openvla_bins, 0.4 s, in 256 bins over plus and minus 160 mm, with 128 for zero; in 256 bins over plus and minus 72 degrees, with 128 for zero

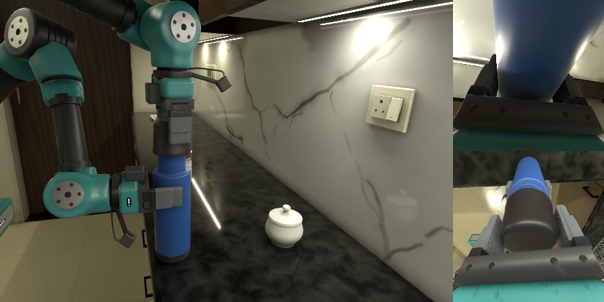R -104 -37 572, -4 96 29, 44 27 -85, 73. L -110 76 605, 96 -4 29, -28 -29 91, 72. Camera 409, 4 -96 -29

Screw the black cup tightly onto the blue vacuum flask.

127 142 132 128 128 128 172 128 128 128 128 128 128 169
